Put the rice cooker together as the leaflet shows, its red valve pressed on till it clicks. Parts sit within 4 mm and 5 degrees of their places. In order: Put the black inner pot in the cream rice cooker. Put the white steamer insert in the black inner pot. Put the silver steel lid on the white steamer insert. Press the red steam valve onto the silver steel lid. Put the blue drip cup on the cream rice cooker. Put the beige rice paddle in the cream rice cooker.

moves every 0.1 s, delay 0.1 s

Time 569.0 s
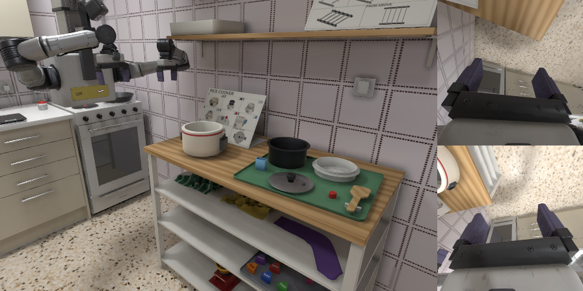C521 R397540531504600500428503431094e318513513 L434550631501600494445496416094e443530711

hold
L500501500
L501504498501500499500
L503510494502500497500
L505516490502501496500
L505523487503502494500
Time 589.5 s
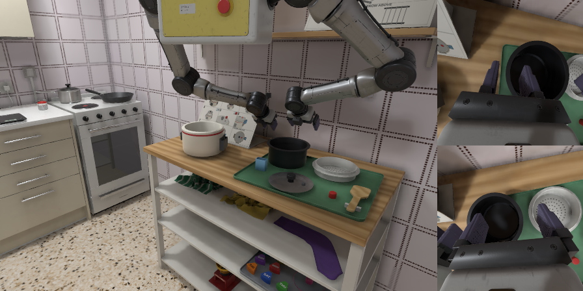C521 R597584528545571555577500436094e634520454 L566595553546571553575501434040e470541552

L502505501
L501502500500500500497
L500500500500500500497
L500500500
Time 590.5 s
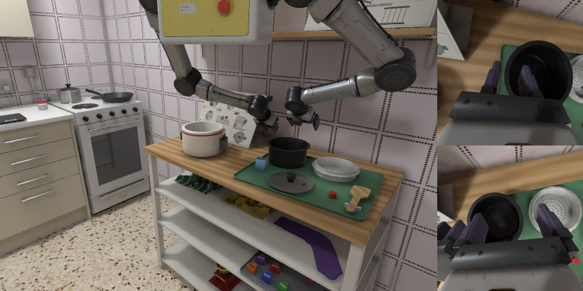C521 R597584528545571555577500436094e634520454 L567597554547571553575500434037e470541552

R505517494500501500460 L505514506
R507528492500502500460 L506521506
R509533492500503500500 L505523505
R508531496500502500460 L502519503
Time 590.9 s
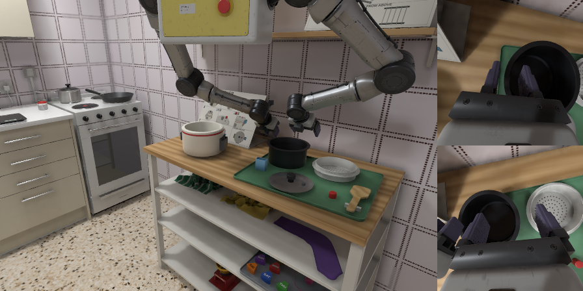C521 R600594525547570553575500434079e632523453 L569604556547571553575500434037e474542549

R508525501500501500460 L501513501
R506521504500500500468 L501506500
R504520504
R502517502 L499500500
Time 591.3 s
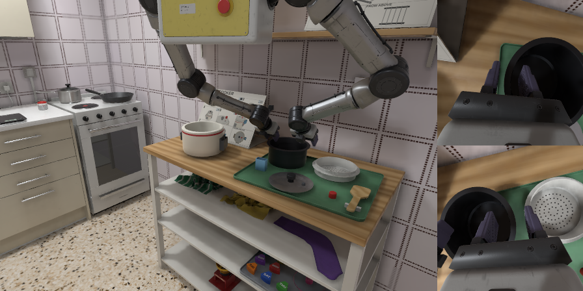C521 R602603526547570553575500434048e630526453 L569608556547571553575500434037e475542548

R501514501
R500507500
hold
hold
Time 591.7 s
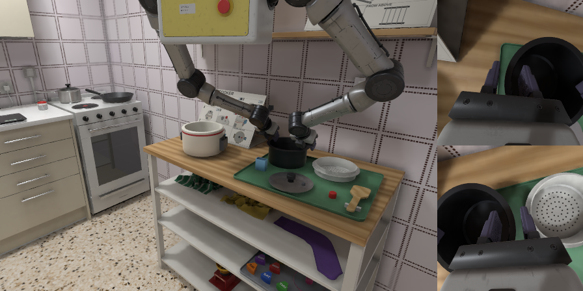C521 R603608527547570553575500434038e628528455 L569608556547571553575500434037e475542548

R500500500500500500462 L500500500500500500463
hold
hold
hold
hold
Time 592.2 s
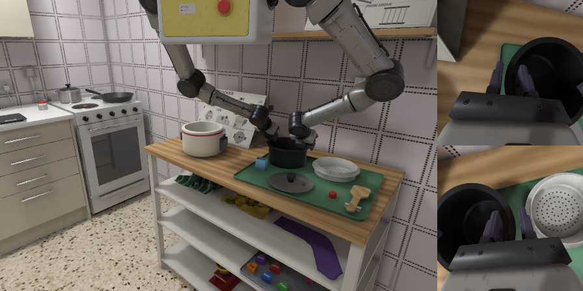C521 R603608527547570553575500434023e628528455 L569608556547571553575500434018e474542548

hold
hold
hold
hold
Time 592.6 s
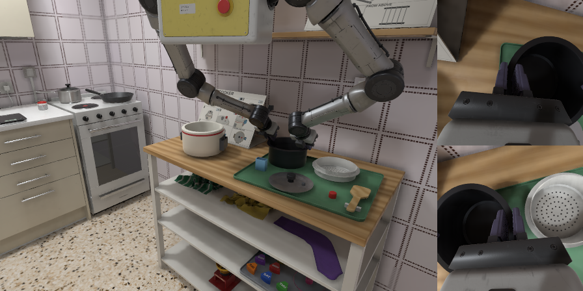C521 R603608527548570553574500433013e628528455 L569608556547571553575501434013e474542548

hold
R499491500 L501491501
R498480500 L500480501
R496467502500498501500 L497467502500499499500
R491459505500497501500 L491459504500497499500
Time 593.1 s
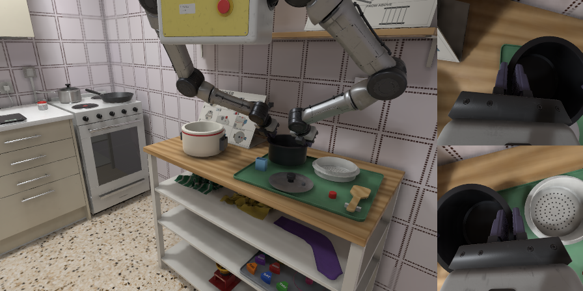C521 R603603527548570553574500433013e629527454 L569603556547571553575500434013e473542550

R480459512500494500500e509489508 L477459507500494499500
R469465518500491500500 L463464510501492499500
R460470523500489500500 L453469512501490500500
R457474523500489501500 L450473512500489500500
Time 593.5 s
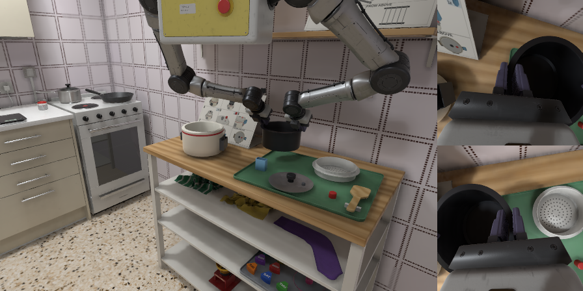C521 R591585533542571557581499441013e631524459 L554586559541571557581500441013e459539558

R456476524501488501500 L449475512500489500500
R456477525501488500500 L449477512501489500500
R454478525500488500500 L448478512501488500500
R454479526500488501500 L447480512500488500500
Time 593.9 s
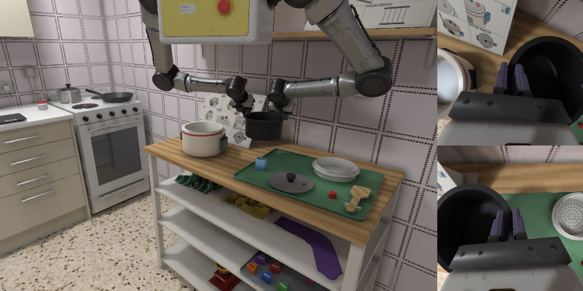C521 R575577542534571562588499452013e627527468 L536577563533571562588500452013e445537560

R452481526500488501500e480506537 L447481512500488499500
R451482526501488501500e478504539 L446482512501488500500
R450484527501487500500e475504538 L446484512501487500500
R450487527500487501500 L446487512500487500500
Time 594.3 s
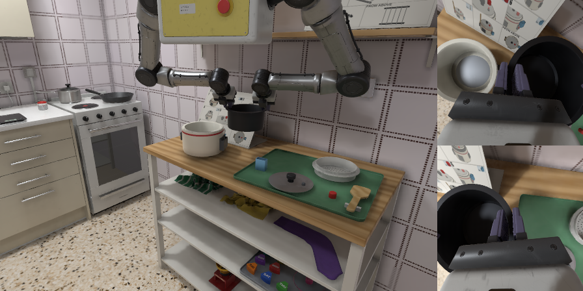C521 R556569553524571567594500467013e619530483 L513569567523571567594500467013e427532561

R449489527500487501500 L446489511500487500500
R448490527500487501500 L446490511501488500500
R448492527500487500500 L446492511501488500500
R448494526500488501500 L447494511501488500500
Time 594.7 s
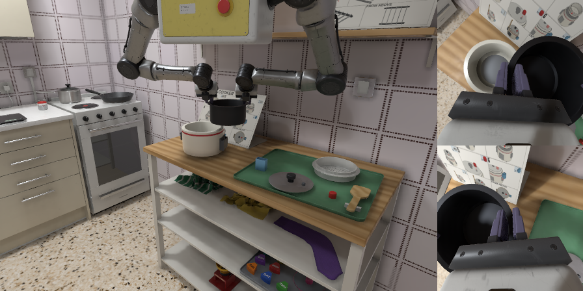C521 R532565566511571570599499485013e603531502 L488565572511571570599500485013e404521558

R448495526500488501500 L448496511500487500500
R449498525500488501500 L450498511500488501500
R454504523500489500500 L455504510500489501500
R462511518500490501500 L463511508501491500500
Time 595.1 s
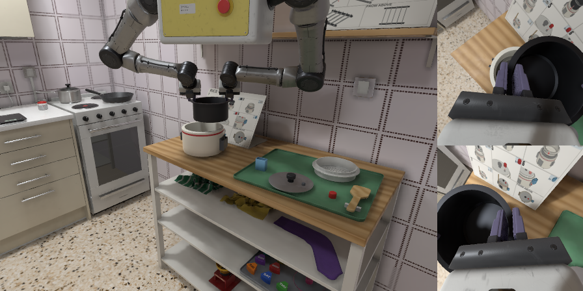C521 R514564576501571571600500499013e591530511 L469564576501571570600500499013e393512555

R477516510 L478516505501494500500
R490517503 L491517503e500501499
R498513499499498500500 L498513501500498500500e504503502
R499507499 L500507501e503503501
